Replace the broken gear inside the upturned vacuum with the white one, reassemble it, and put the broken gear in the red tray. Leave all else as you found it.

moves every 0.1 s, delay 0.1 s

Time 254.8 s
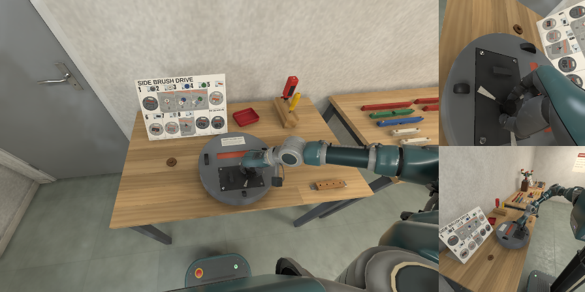C554 R533652325503600499408503540014t515526624i515565625m507545563r490543556l478542551e614564279

Rt500497500m500500501r500499501l500500501
Rt500499500i500503500m500499505r500498504l500499504
Rm500498507l500499503
R499496500m500499507r500499507l501498505
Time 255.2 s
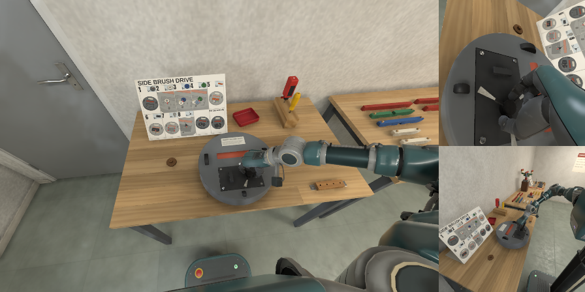C554 R533652325503600499408503540019t515523624i515569625m507544564r490542557l478541552e614564279

R500489502501500502500m500500506r500499505l501500503
R500487502t500505500i500495500m500501505r500499506l501499505
R500490500500500501500
R499494499i500494500
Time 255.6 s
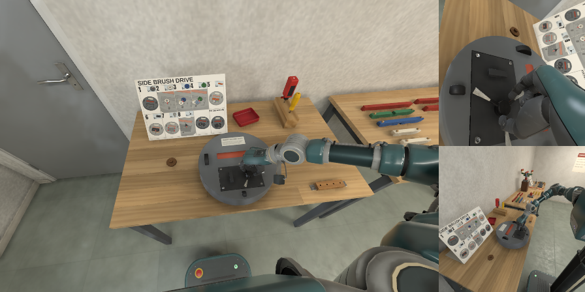C554 R533649326501600500408501540017t515524624i515569626m507543573r490540564l478540557e615563278

R499495499t499504500i500494500
R499496499i500494500
Rt500504500i501494500
R499500498t500504500i501494500
